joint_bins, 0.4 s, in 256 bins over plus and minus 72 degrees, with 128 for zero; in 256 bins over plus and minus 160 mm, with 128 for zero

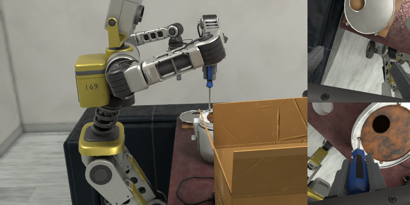R joints 107 10 -86 92 -72 95 -148, 378 33 324, -2 2 -100, 79 -61 -3, 24. L joints 132 98 -120 128 93 -103 31, 287 390 241, 0 0 -100, 0 -100 0, 110. Torso joints 396. Base. Camera 97 -1621 817, 3 94 -33, 100 -6 -7

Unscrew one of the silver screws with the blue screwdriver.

132 128 125 127 132 126 154 0 128 128 128 128 128 128 128 255 129 128 128 128
